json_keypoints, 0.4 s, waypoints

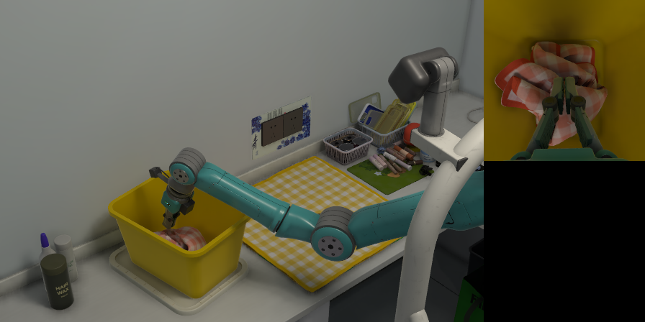R 948 541 137, 35 14 -93, 38 -92 0, 1. Camera -461 1032 1260, 75 -38 -53, -46 -89 -2
{"arm": {"points": [906.2, 524.2, 248.3, 944.3, 551.2, 137.3, 952.4, 531.5, 137.3]}}

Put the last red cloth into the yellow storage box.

{"arm": {"points": [905.8, 522.7, 248.2, 938.8, 563.4, 137.4, 957.8, 517.7, 137.4]}}
